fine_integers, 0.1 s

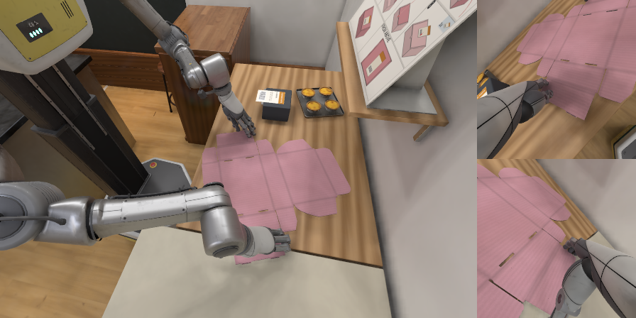R 722 -285 832, -18 -10 -98, 87 45 -20, 104, tips 6 -39 115, 25 143 111, 7 144 112, -12 143 109. L 510 141 850, -36 5 -93, -92 11 37, 40, tips 30 -105 101, 29 -155 104, 4 -167 108, -19 -156 105. Base. Camera 749 -441 1478, -18 55 -81, 96 27 -3
72164,-28548,83194,-15756,-25877,2667,10370,570,-3911,11499,2475,14298,11126,655,14355,11174,-1151,14345,10866,51042,14144,85021,19042,-21449,-4092,4024,3042,-10459,10120,2877,-15476,10439,419,-16730,10816,-1930,-15641,10546,0,0,0

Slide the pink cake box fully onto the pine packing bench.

68730,-28410,83080,-16364,-25338,2702,10370,580,-3932,11482,2491,14245,11167,663,14305,11206,-1146,14357,10858,50020,15141,84947,18464,-21899,-4278,3928,3012,-10468,10124,2907,-15473,10509,507,-16453,11186,-1949,-15634,10526,-5,23,-1
